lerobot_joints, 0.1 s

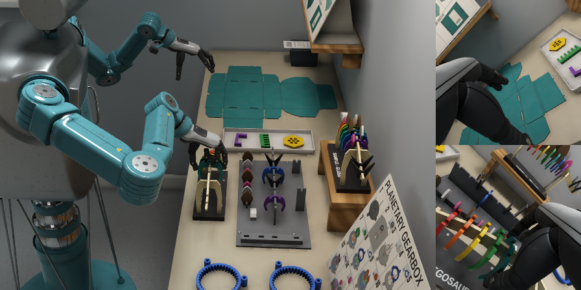R joints 77 42 -81 129 31 -97 90, 476 -153 123, 9 -2 -100, 98 -17 9, 43, tips 16 8 124, 15 86 126, 6 45 63. L joints 24 39 3 137 33 -96 26, 471 308 187, 21 0 -98, -98 0 -21, 96, tips 15 12 123, 21 -106 124, 4 -106 125. Torso joints 278. Base. Camera 360 -1424 1013, 9 84 -54, 99 -11 0
{"right_j1.pos": 76.7, "right_j2.pos": 42.0, "right_j3.pos": -81.0, "right_j4.pos": 128.9, "right_j5.pos": 31.3, "right_j6.pos": -97.3, "right_j7.pos": 89.9, "right_grip.pos": 45, "right_thumb_x.pos": 16.0, "right_thumb_y.pos": 7.6, "right_thumb_z.pos": 124.3, "right_index_x.pos": 15.0, "right_index_y.pos": 86.4, "right_index_z.pos": 125.6, "right_middle_x.pos": 6.3, "right_middle_y.pos": 45.0, "right_middle_z.pos": 62.6, "left_j1.pos": 23.9, "left_j2.pos": 38.6, "left_j3.pos": 2.6, "left_j4.pos": 136.6, "left_j5.pos": 33.3, "left_j6.pos": -96.2, "left_j7.pos": 25.6, "left_grip.pos": 100, "left_thumb_x.pos": 15.2, "left_thumb_y.pos": 12.0, "left_thumb_z.pos": 123.1, "left_index_x.pos": 21.2, "left_index_y.pos": -105.6, "left_index_z.pos": 124.2, "left_middle_x.pos": 4.1, "left_middle_y.pos": -106.2, "left_middle_z.pos": 125.3, "t1.pos": 278.0, "forward.pos": 0.0, "left.pos": 0.0, "turn_left.pos": 0.0}

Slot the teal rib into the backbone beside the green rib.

{"right_j1.pos": 76.7, "right_j2.pos": 42.0, "right_j3.pos": -81.0, "right_j4.pos": 128.9, "right_j5.pos": 31.3, "right_j6.pos": -97.2, "right_j7.pos": 89.9, "right_grip.pos": 46, "right_thumb_x.pos": 16.0, "right_thumb_y.pos": 7.2, "right_thumb_z.pos": 124.3, "right_index_x.pos": 15.1, "right_index_y.pos": 87.1, "right_index_z.pos": 125.6, "right_middle_x.pos": 6.3, "right_middle_y.pos": 45.0, "right_middle_z.pos": 62.5, "left_j1.pos": 23.9, "left_j2.pos": 38.6, "left_j3.pos": 2.5, "left_j4.pos": 136.6, "left_j5.pos": 33.3, "left_j6.pos": -96.2, "left_j7.pos": 25.6, "left_grip.pos": 100, "left_thumb_x.pos": 15.2, "left_thumb_y.pos": 12.0, "left_thumb_z.pos": 123.1, "left_index_x.pos": 21.2, "left_index_y.pos": -105.6, "left_index_z.pos": 124.2, "left_middle_x.pos": 4.1, "left_middle_y.pos": -106.2, "left_middle_z.pos": 125.3, "t1.pos": 278.0, "forward.pos": 0.0, "left.pos": 0.0, "turn_left.pos": 0.0}
